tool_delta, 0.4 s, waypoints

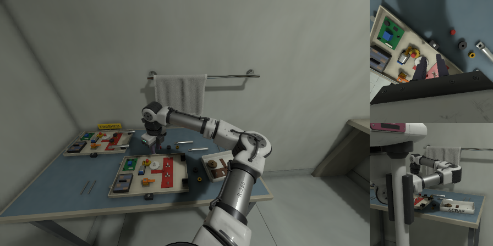R -146 453 435, -10 99 7, 56 0 83, 25. Base. Camera 519, 0 56 83, 100 0 0

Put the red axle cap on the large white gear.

R540568525501486487500 B500500500
